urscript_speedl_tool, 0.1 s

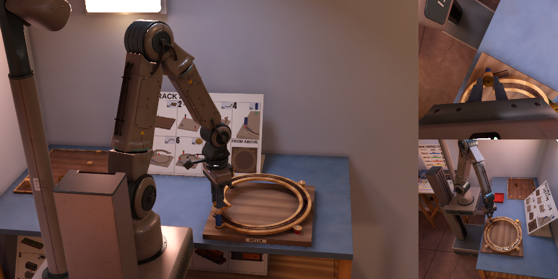R -20 928 1496, -2 100 0, -37 0 93, 23. Base. Camera 1039, -2 44 90, 100 5 0

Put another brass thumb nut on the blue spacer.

speedl(in_tool([-0.004, -0.001, 0.039, 0.00, 0.00, 0.00]), a=5)
rq_move(255)
set_base([0.000, 0.000, 0.00])
